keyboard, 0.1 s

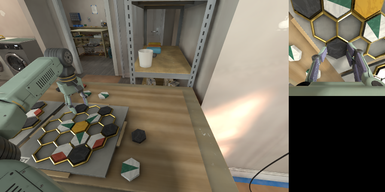R -330 378 460, 0 100 1, -59 1 -81, 57. Base. Head 8 35. Camera 431, 0 57 82, 100 0 0

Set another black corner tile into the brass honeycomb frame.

> f1 x8
